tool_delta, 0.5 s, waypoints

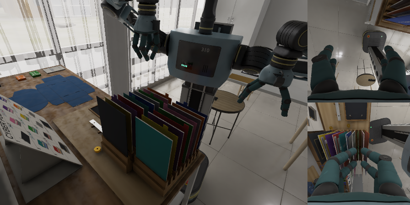R -20 179 594, 0 100 0, 67 0 74, 8, tips 19 -12 131, 19 12 132, -19 12 132, -19 -12 132. L 386 284 457, 0 100 0, -86 0 52, 112, tips 19 66 131, 19 -66 131, -19 -66 131, -19 66 131. Base. Camera 576, 3 55 84, 100 -5 0

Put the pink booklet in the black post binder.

R502502499500500500501t500500500i500500500m500500500r500500500 L498502499500500500500 B508509492
